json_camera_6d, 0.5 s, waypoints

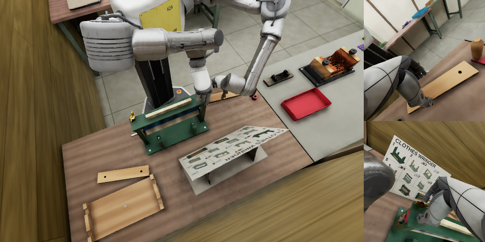R 94 -102 740, 4 47 88, 21 86 -47, 27, tips 14 21 134, 16 80 135, 7 47 80, -11 44 71. L 225 -173 972, 5 44 90, 24 87 -44, 66, tips 12 -10 134, 25 -93 136, 7 -92 136, -11 -93 131. Base. Camera 1687, -5 -44 -90
{"right": {"position": [0.094, -0.102, 0.740], "rotation": [0.978, -0.199, 0.064, 0.206, 0.861, -0.465], "gripper": 0.027, "thumb": [0.014, 0.021, 0.134], "index": [0.016, 0.080, 0.135], "middle": [0.007, 0.047, 0.080], "ring": [-0.011, 0.044, 0.071]}, "left": {"position": [0.225, -0.173, 0.972], "rotation": [0.969, -0.241, 0.061, 0.243, 0.866, -0.438], "gripper": 0.066, "thumb": [0.012, -0.010, 0.134], "index": [0.025, -0.093, 0.136], "middle": [0.007, -0.092, 0.136], "ring": [-0.011, -0.093, 0.131]}, "base": [0.000, 0.000, 0.000]}

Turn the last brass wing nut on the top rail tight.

{"right": {"position": [0.084, -0.102, 0.737], "rotation": [0.848, -0.489, 0.205, 0.529, 0.744, -0.409], "gripper": 0.027, "thumb": [0.014, 0.021, 0.134], "index": [0.016, 0.080, 0.135], "middle": [0.007, 0.047, 0.079], "ring": [-0.011, 0.044, 0.071]}, "left": {"position": [0.224, -0.172, 0.972], "rotation": [0.969, -0.241, 0.060, 0.242, 0.866, -0.438], "gripper": 0.067, "thumb": [0.012, -0.009, 0.134], "index": [0.025, -0.093, 0.136], "middle": [0.007, -0.091, 0.135], "ring": [-0.011, -0.093, 0.131]}, "base": [0.000, 0.000, 0.001]}
